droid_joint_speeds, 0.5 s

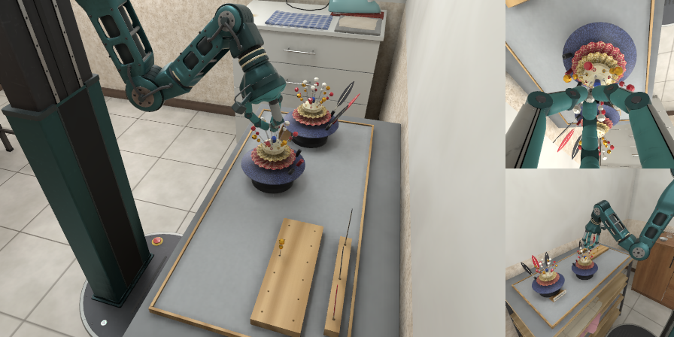R joints -10 8 127 -24 -101 -132, 451 46 207, 15 20 -97, -71 70 4, 7, tips 0 -12 152, 11 6 152, -10 6 152. Torso joints 792. Base. Camera 638 -674 675, -24 74 -63, 95 30 -1

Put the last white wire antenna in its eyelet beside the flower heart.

[-0.01, -0.02, -0.04, 0.00, 0.05, 0.03, 0.94, 0.000, -0.021, 0.011, 0.029, 0.015, 0.017, -0.028, 0.015, 0.017, 0.000, 0.000, 0.000, 0.000]
